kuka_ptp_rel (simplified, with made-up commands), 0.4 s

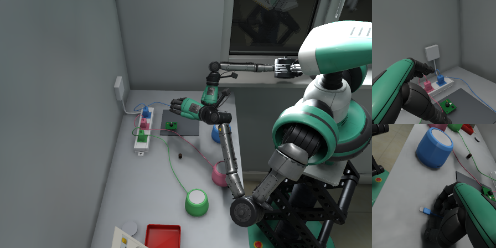R joints 59 25 -55 69 90 -86 -71, 495 -74 847, -10 -2 -99, -27 96 0, 10, tips 18 29 106, 18 65 108, 6 43 74, -10 40 66, -22 39 59. L joints 16 42 -15 136 18 -63 65, 507 147 1041, 48 -43 -76, -88 -25 -41, 96, tips 15 12 123, 21 -101 126, 4 -106 125, -13 -107 122, -28 -104 102. Torso joints 272. Base. Camera -39 995 1962, 39 -59 -71, -84 -54 -1

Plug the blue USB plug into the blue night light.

R: PTP_REL {A1 0.55, A2 0.22, A3 -1.48, A4 -0.58, A5 1.01, A6 0.95, A7 -0.49}
R: GRIP(9.7)
R: SET_index({index_x -0.5, index_y -1.1, index_z 0.6})
L: PTP_REL {A1 0.19, A2 -0.07, A3 -0.11, A4 -0.12, A5 0.02, A6 -0.07, A7 -0.04}
